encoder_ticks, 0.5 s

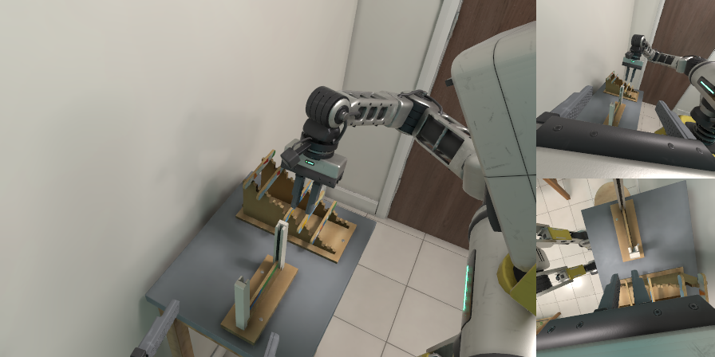R joints 74 52 -56 116 -84 99 -20, 393 -168 1057, 4 26 -96, 99 -12 1, 21. L joints 39 41 11 111 -61 92 -32, 380 201 1224, 12 -97 -23, -99 -11 -8, 110. Torso joints 433. Base. Camera 259 393 1685, 25 -67 -70, -92 -38 3
2892,2637,1410,3372,1090,3173,1820,21,2491,2511,2169,3311,1356,3098,1688,110,433,0,0,2048

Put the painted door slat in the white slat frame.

2746,2847,1425,3428,1077,3062,1653,21,2491,2511,2168,3311,1356,3098,1688,110,433,0,0,2048
